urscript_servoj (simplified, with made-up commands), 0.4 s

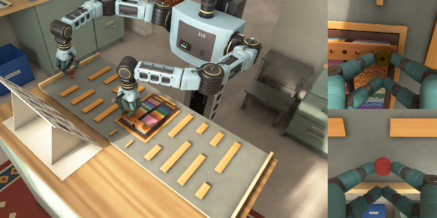R joints 100 65 -102 80 90 -90 14, 514 -446 78, 0 -8 -100, 100 1 0, 18, tips 18 -16 131, 19 18 131, -19 6 127, -19 -7 127. L joints 90 2 -89 66 -90 90 -22, 506 -49 66, 1 0 -100, 6 -100 0, 17, tips 19 17 131, 19 -16 130, -19 -6 127, -19 7 127. Torso joints 656. Base. Camera 1045 509 862, -57 -40 -71, -62 78 6
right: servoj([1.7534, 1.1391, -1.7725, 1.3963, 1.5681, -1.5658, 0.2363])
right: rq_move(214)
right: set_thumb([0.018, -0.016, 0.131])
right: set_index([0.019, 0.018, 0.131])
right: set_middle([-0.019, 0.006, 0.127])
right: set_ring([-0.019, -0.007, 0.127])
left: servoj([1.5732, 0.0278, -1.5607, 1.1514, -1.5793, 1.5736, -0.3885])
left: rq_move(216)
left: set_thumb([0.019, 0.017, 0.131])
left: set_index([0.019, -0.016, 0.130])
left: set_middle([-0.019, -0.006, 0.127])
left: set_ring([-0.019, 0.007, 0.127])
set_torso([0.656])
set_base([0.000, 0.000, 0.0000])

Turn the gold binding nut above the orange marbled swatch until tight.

right: servoj([1.7541, 1.1389, -1.7726, 1.3971, 1.5679, -1.5675, 0.2371])
right: rq_move(247)
right: set_thumb([0.018, -0.005, 0.127])
right: set_index([0.019, 0.001, 0.124])
right: set_middle([-0.019, 0.001, 0.125])
right: set_ring([-0.019, -0.003, 0.125])
left: servoj([1.5738, 0.0730, -1.5642, 1.1640, -1.5763, 1.5767, -1.4955])
left: rq_move(249)
left: set_thumb([0.019, 0.007, 0.127])
left: set_index([0.019, -0.001, 0.124])
left: set_middle([-0.019, -0.001, 0.126])
left: set_ring([-0.019, 0.002, 0.124])
set_base([0.000, 0.000, 0.0005])
